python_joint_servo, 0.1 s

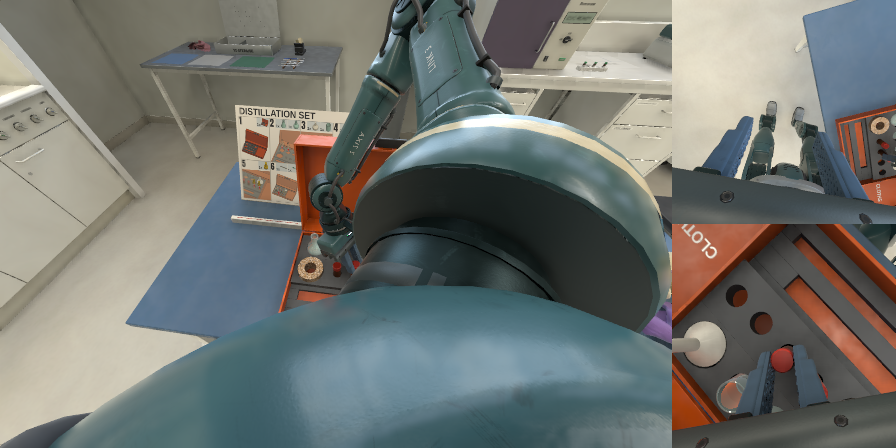R joints -53 126 5 130 -82 48 50, 201 -322 78, -39 1 -92, 4 100 -1, 20. L joints 126 34 -89 109 -60 99 -103, 360 104 434, 9 1 -100, 0 -100 -1, 60. Torso joints 498. Base. Head -55 50. Camera 74 -63 572, 37 -53 -77, -82 -57 0
right.servo_j([-0.931, 2.196, 0.080, 2.267, -1.423, 0.833, 0.877])
right.gripper.move(0.020)
left.servo_j([2.201, 0.597, -1.559, 1.908, -1.042, 1.721, -1.793])
left.gripper.move(0.060)
torso.move(0.498)
base.move(0.000, 0.000, 0.000)
head.move(-0.959, 0.872)

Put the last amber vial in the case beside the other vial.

right.servo_j([-0.973, 2.202, 0.095, 2.250, -1.437, 0.816, 0.884])
right.gripper.move(0.017)
